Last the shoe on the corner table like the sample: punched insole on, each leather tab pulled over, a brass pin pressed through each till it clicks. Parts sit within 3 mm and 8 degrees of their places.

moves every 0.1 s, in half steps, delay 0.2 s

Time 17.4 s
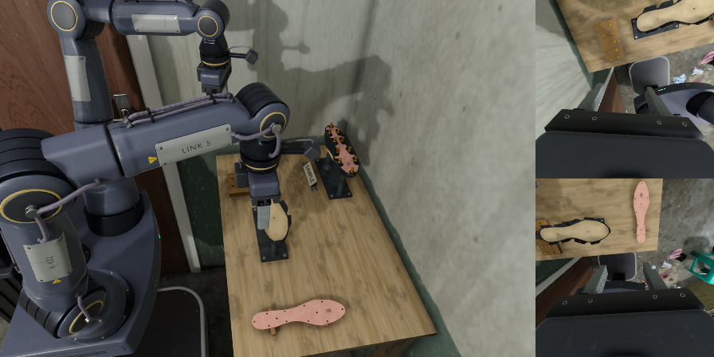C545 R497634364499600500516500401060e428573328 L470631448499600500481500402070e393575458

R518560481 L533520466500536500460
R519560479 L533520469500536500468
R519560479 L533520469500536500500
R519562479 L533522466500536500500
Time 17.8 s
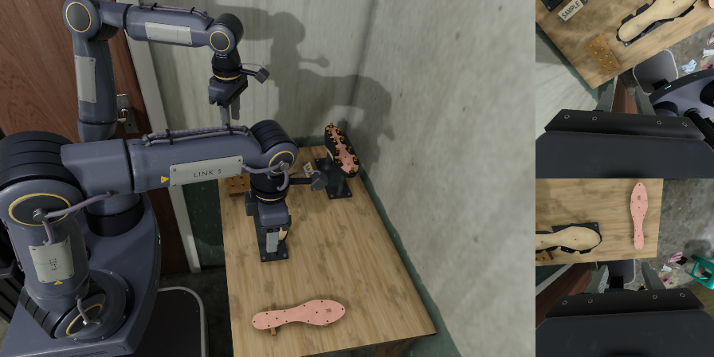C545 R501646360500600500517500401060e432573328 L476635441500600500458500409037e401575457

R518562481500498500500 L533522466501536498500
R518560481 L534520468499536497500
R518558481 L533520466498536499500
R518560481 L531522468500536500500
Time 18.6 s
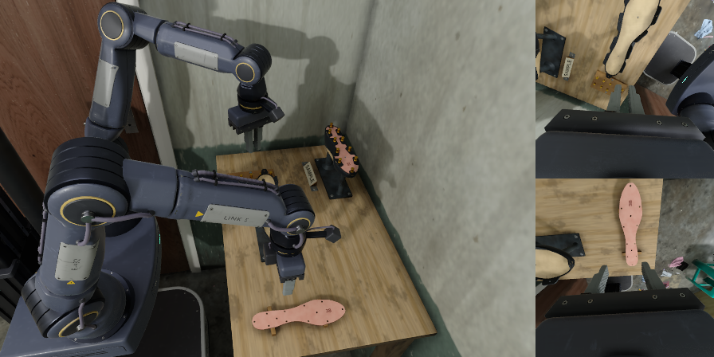C545 R510673351499600500518500402060e444579332 L491645427500600500416500445012e420579454

R510564490501498498500e535524519 L523530477499536497500
R508564491e535524519 L521534480499530497500
R505560493e536526515 L517540482500524500500
R502554497e532524510 L517554482500514500500
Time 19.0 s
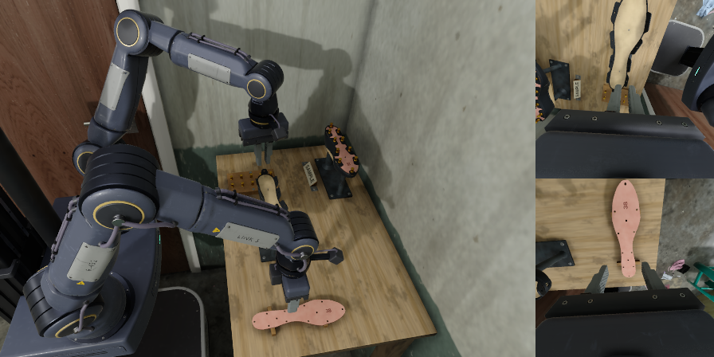C545 R514689348500600500518500402060e452583334 L498652420500600500404500472012e428582453

R499544497e526522508 L516566484
R498530499e518516505 L508560491
R497520501 L501544496
R498510499 L498522499
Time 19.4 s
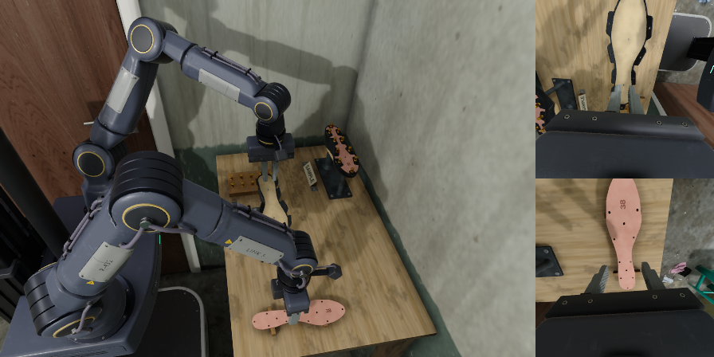C545 R514700347500600500519500402060e459588336 L502662417500600500401500484012e435586452

R498502499
L498500499
hold
hold
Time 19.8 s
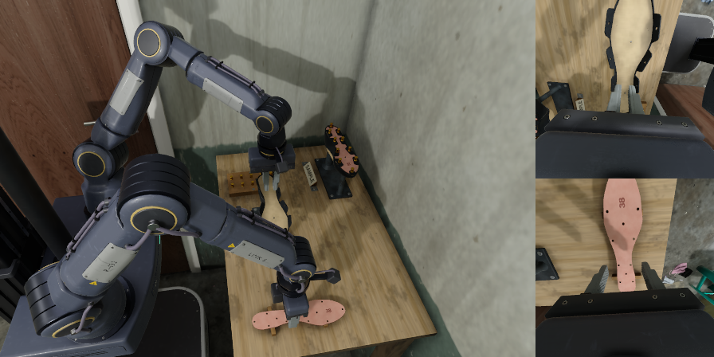C545 R514704347500600500519500402060e460590337 L503670416500600500401500484012e437588451

L497498501
L496496499
L494496501
R497498501
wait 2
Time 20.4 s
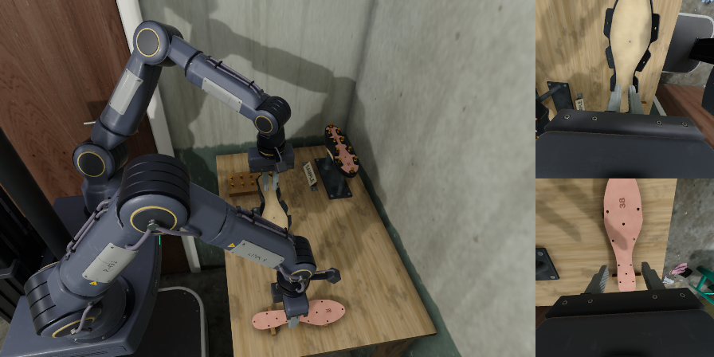C545 R514704347500600500519500402060e460590337 L503670416500600500401500483012e436587452

R498498499
R498504499 L498502499
R498512499497500501500 L498510499
R497522501497500501490 L500518500
R499528502 L500522500
R500526500 L500522500
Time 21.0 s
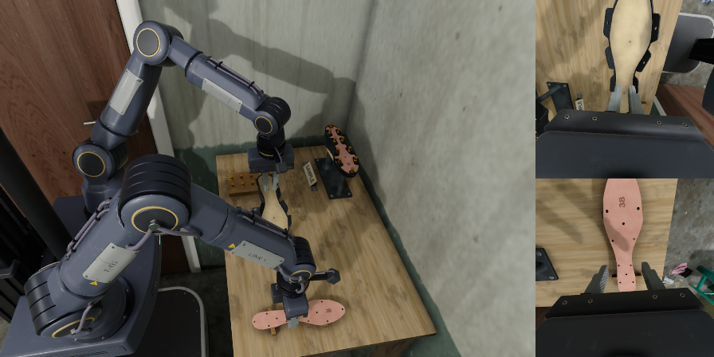C545 R514706347500600500519500402060e461590337 L502671416500600500401500484012e437588452

R498520499 L498518499
R497514501 L497512501
L497504501
R498500499
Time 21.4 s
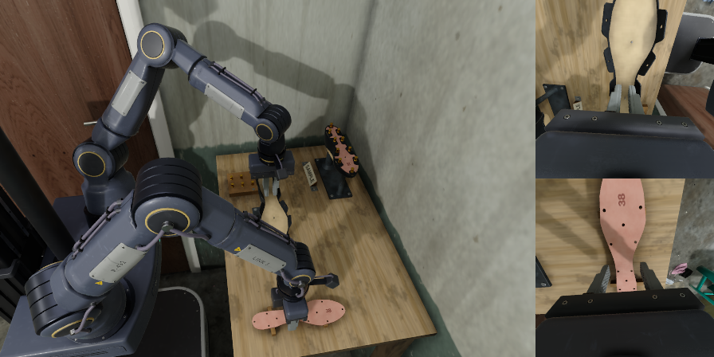C545 R515711347500600499519499402055e464593339 L503675416500600500401500483012e439589451

hold
R498498499500500500481 L498498499500500500523
hold
hold
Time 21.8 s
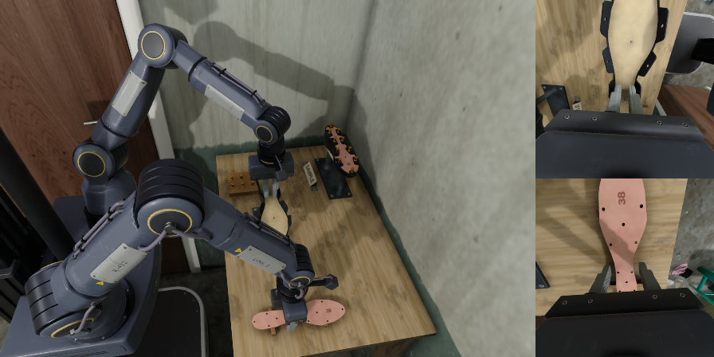C545 R514712347500600499519499402050e464594339 L503676416500600500401500483012e439589451

R500500500500500500496
hold
hold
hold
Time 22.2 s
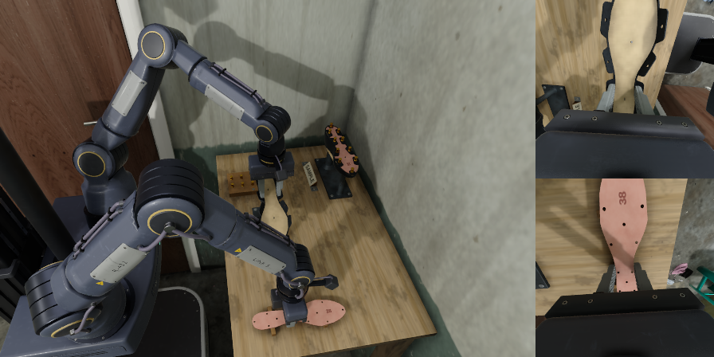C545 R514712347500600499519499402033e464594339 L503676416500600500401500483035e439589451

hold
R497482501501504498500 L497482501500498500500
R497460501501508498500 L497464501500492500500
R496434499500520500500 L492454504498480499500
R497420501500530500500 L488458511500468500500
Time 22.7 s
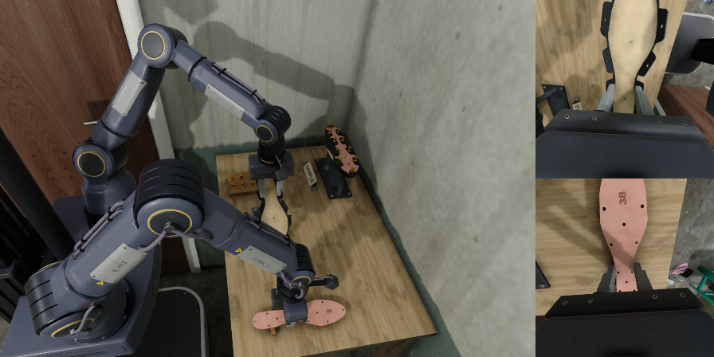C545 R515712347500600499518499402033e464593338 L503676416500600500401500483035e438589451

R499414502500534500500 L481472521500464500500
R498416503500536500500 L475486529500462500500
R496418509500536500500 L469498539500462500500
R495426518500536500500 L464504543500462500500
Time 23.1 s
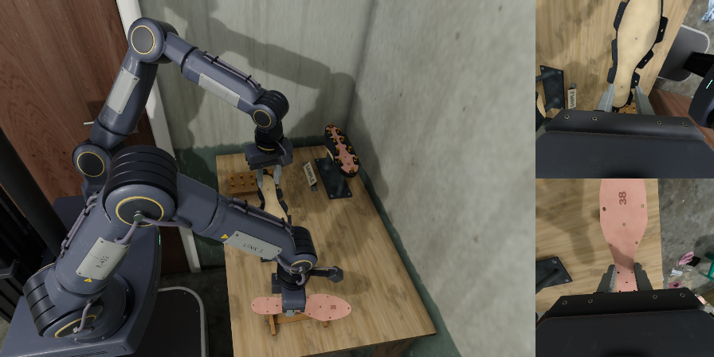C545 R514698347500600500502500400033e455586338 L501667418500600500406500466035e433585452

R495436525500536500500 L461508543500462500500
R492442533500536500500 L461510543500462500500
R489452538500536500500 L461510543500462500500
R487458547500536500500 L460508545500462500500
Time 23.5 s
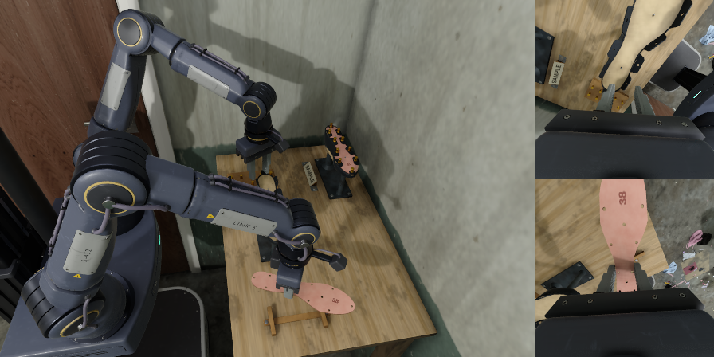C545 R514679350500600500471500404033e447581339 L494667428500600500422500438035e425582455

R486466556500536500500 L460508545500462500500
R487474561500536500500 L462508545502462501500
R485484572500536500500 L462508545502462501500
R481490577500536500500 L462508545500462500500
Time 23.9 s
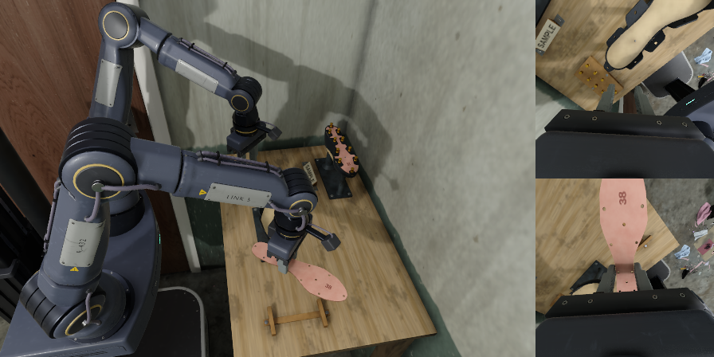C545 R512670360500600500446500416033e442579344 L486670438500600499442500418035e417579457

R481494581500536500500 L461508543500462500500
R481498584500536500500e487516561 L461508543500464500500
R480500586501536498500 L461510543500464500500
R479500587501536498500 L461508543500462500500
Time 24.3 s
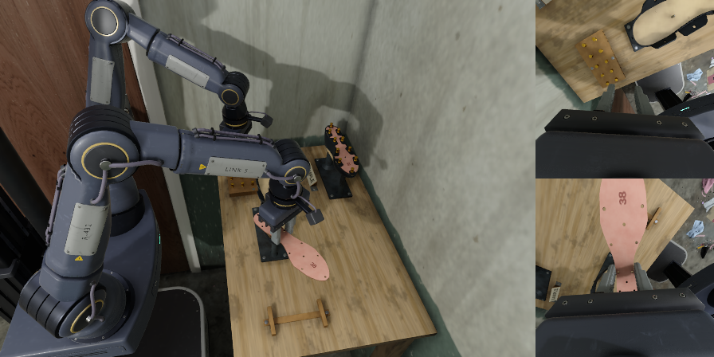C545 R509668377500600499425499433033e440580354 L478672448500600500468500405035e409577459

R480498586500536500500 L461508543500462500500
R481498584500536500500 L463508540500464500500
R483500582501536498500 L467508538502466501500
R483504575501532498500 L471506531502472501500
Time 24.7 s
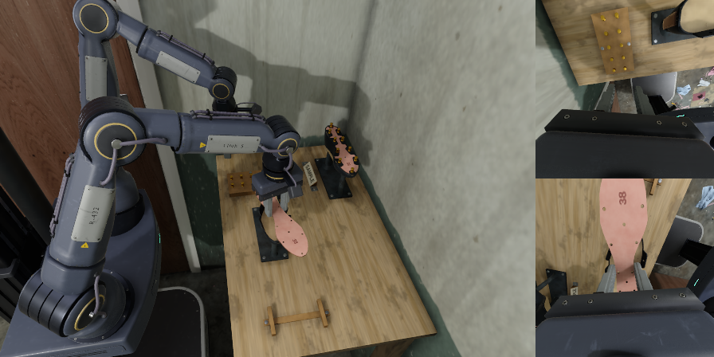C545 R506668397500600499410499456033e438585367 L470674458500600499496499400035e402576460

R488514553502524501500 L484502516500484500500
R490526532502514501500 L493498503
R497528512
R496522502
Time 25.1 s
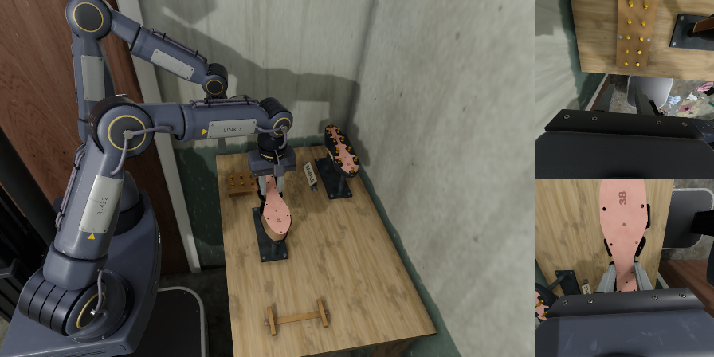C545 R503669413500600499402500478033e437591377 L465676465500600500516500401035e399576460

R499510497
hold
hold
hold
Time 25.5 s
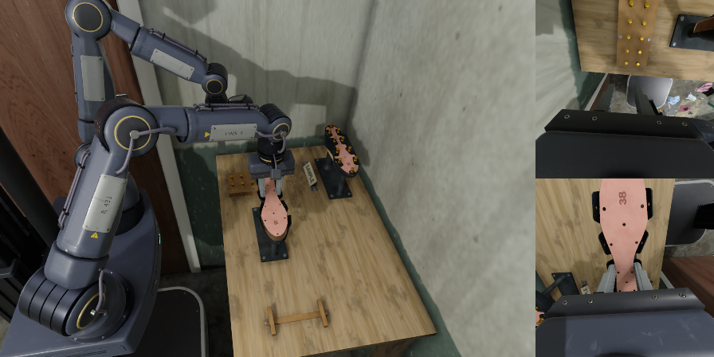C545 R503674415500600499402500480033e437593379 L465676465500600500516500401035e398576460

hold
hold
R498498496 L501500496
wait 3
R498502496500502500500
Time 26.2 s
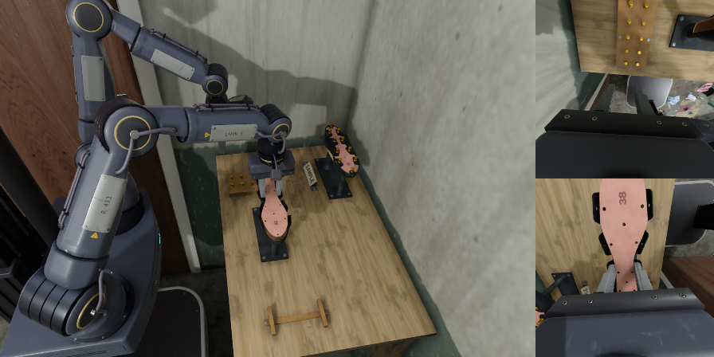C545 R503674415500600499402500480033e437592378 L465676465500600500516500401035e399576460

R498506496
R498506499
R498506499
R499504497
R499504497
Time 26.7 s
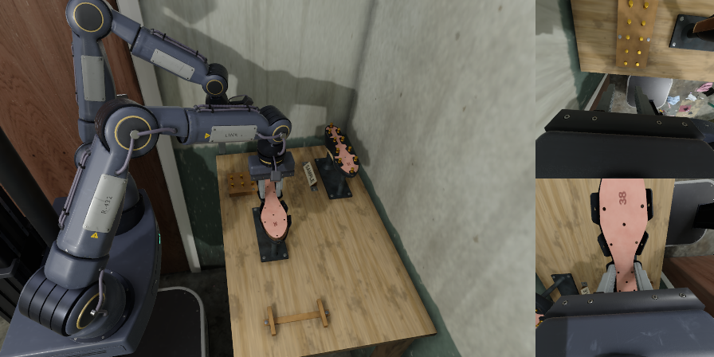C545 R503675415500600499402499481033e437593379 L465676465500600500516500401035e399576460

hold
R497502498501500498510
R497502498501500498506
hold
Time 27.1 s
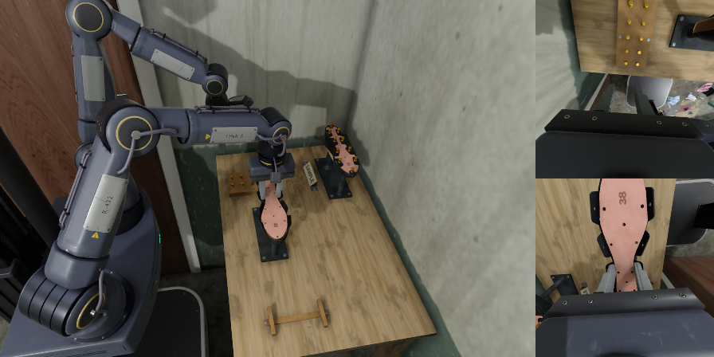C545 R503676415500600499402500481033e438593379 L465676465500600500516500401035e399576460

hold
hold
hold
R497494498499500502532
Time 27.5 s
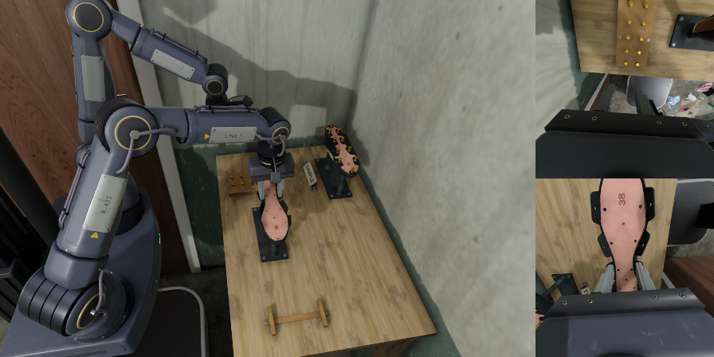C545 R503676415501600500402501481039e437593379 L465676465500600500516500401035e399576460

R496486499
R494480508500502500500
R494480520
R490488532500502500500
R488498543
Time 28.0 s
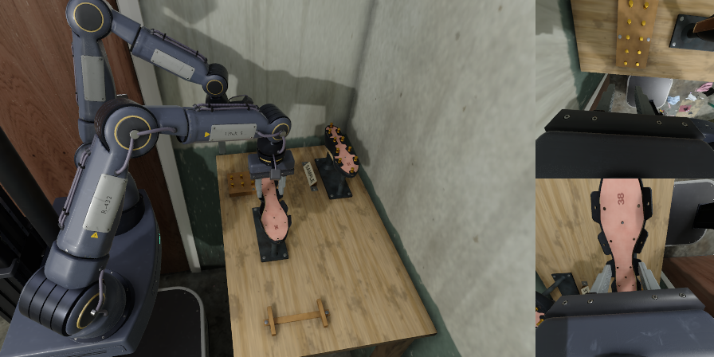C545 R502674415500600499402500482056e437593379 L465676465500600500516500401035e399576460

R487504540503502499500
R490506532503504499500
R495510518 L498498496
R496516509500500500500
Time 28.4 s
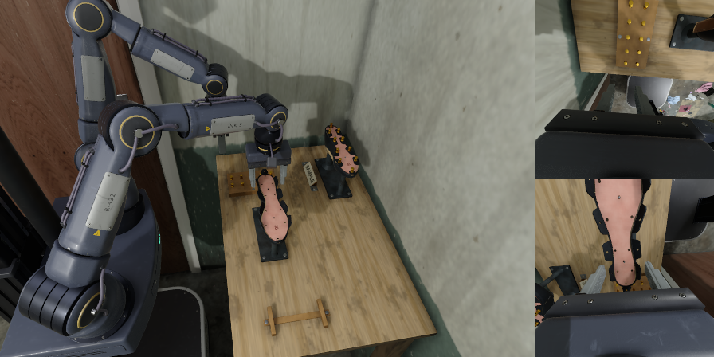C545 R501673424500600499401500483071e437596382 L465676465500600500516500401035e399576460

hold
R498502499
hold
R498498496500500500460
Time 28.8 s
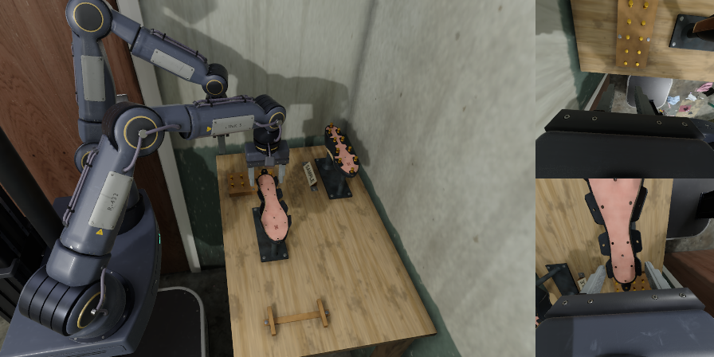C545 R500676427500600500401500484071e437598384 L465676464500600500516500401035e399576460

R498498496500500500460
R499498497500500500460
R498498499500500500460
R498500499500500500472
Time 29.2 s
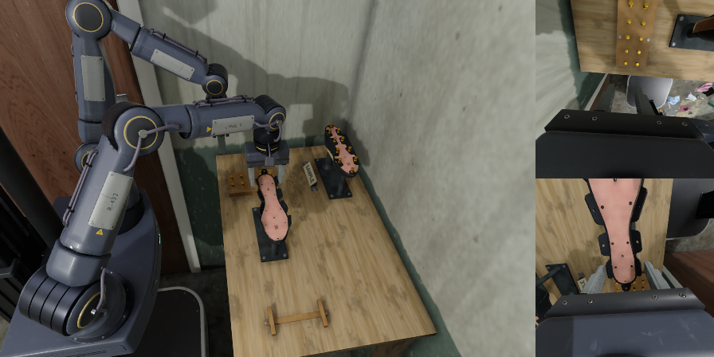C545 R500676427500600500401500484069e437598384 L465676464500600500516500401035e399576460

hold
hold
hold
hold
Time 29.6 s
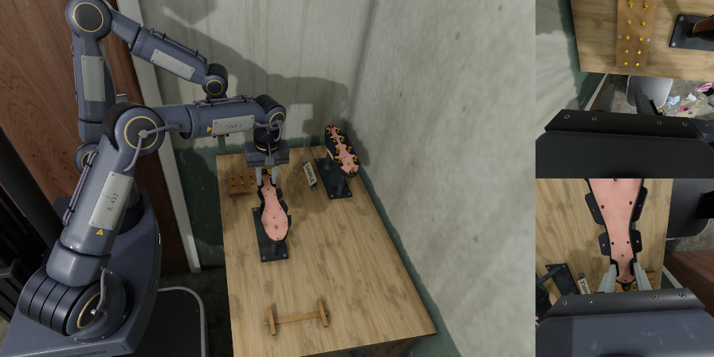C545 R500676427500600499401500484031e437598384 L465676464500600500516500401035e399576460

hold
R498502496
R498508496
R499516497
